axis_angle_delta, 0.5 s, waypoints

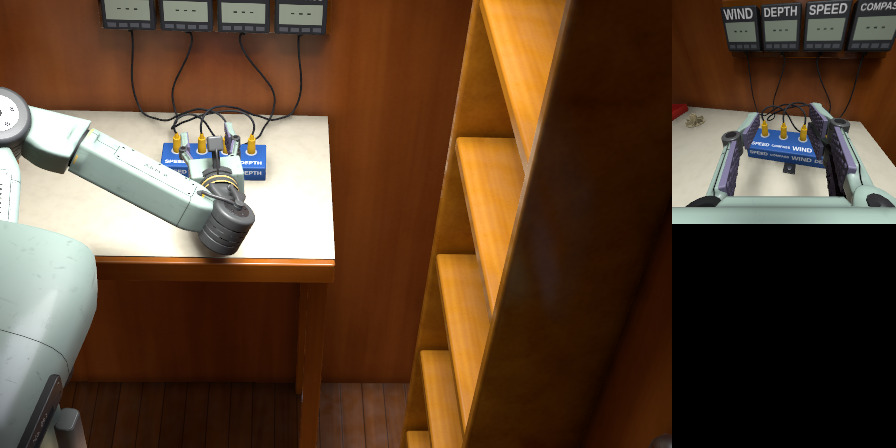R 785 -157 133, 93 35 -10, 35 -94 0, 62. Camera -551 -512 1206, 74 7 -67, 14 -99 6

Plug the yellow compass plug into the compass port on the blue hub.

position: -0.4 -0.1 0.5; rotation: 0.67 -0.66 -0.34 0.4
